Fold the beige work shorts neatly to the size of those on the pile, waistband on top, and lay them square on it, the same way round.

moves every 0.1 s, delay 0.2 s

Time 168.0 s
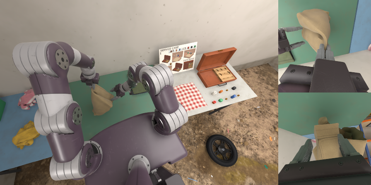C563 R443705345426565484522501402072e501604331 L422656338478597493402478502007e441549296

R505503504501491496500 L500499498498506502500
R504503503501491497500 L501499497499505502500
R503502502501492498500 L501499497499504502500
R503501501501494498500 L501499498499503502500
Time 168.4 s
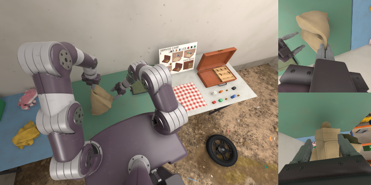C563 R445707347433569473538500408072e501606334 L422657338473596492404474514007e442549296

R502500500
L500498499
R501499499500500500500
hold
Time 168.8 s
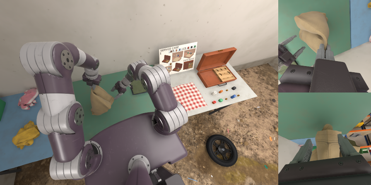C563 R446708348436571470543500410072e500606335 L422657338471595492405473517007e443550296

R500499499
hold
L500498498
R499499499 L500498497499501500500
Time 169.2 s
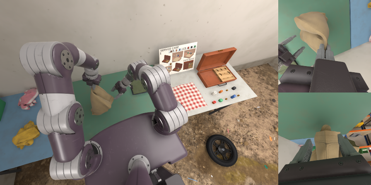C563 R446708348436571469543500410072e501606335 L422657338471595492405473517007e443550296

hold
hold
hold
hold
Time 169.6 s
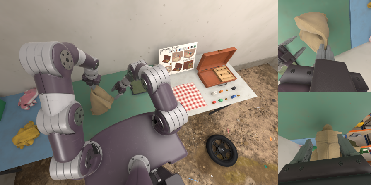C563 R446708348436571469543500410072e500607335 L422657338471595491405473518007e443550296

hold
hold
hold
hold
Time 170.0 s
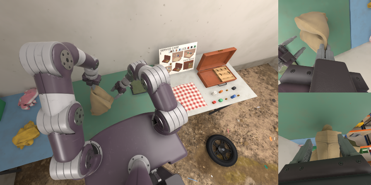C563 R446708348436571469543500410072e500607335 L422657338471595491405473518007e443550296

hold
hold
hold
R500499498500500500504
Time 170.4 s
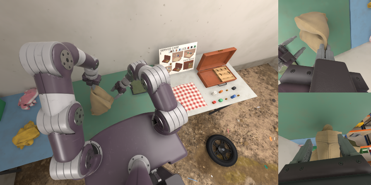C563 R446708348436571469543500410072e500607335 L422657338471595491405473518007e443550296

R498501497
R496504496500500500503
R495506495
R494507493
